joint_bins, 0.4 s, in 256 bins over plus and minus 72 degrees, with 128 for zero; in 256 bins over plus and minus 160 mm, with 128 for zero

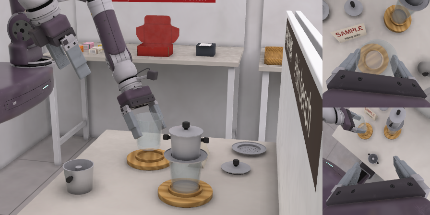R joints 2 -19 12 139 35 38 105, 310 -119 329, 27 34 -90, 73 -69 -5, 94. L joints 3 -5 82 85 118 22 29, 427 136 100, 46 -30 -83, -54 -84 0, 86. Torso joints 791. Base. Camera 684 -1040 521, -18 94 -28, 98 19 0

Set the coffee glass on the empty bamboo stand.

128 128 128 128 128 128 128 255 129 131 131 123 129 129 126 207 128 128 128 128
